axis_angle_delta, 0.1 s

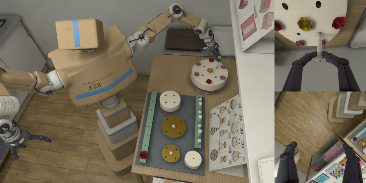R 306 -432 487, 0 0 -100, 0 100 0, 126, tips 0 -74 146, 0 74 147. L 158 817 192, 38 35 -86, -71 70 -2, 8, tips 0 11 145, 0 -14 146. Base. Camera 863 -104 1322, -55 20 -81, 48 87 -11

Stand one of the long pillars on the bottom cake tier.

right position: 0.0 0.0 0.0; rotation: 0.69 -0.72 -0.04 0.1
left position: -0.1 0.0 -1.4; gripper: 0.0; thumb: 0.0 -0.9 -0.4; index: 0.0 1.5 -0.6
base: 0.0 0.0 0.0
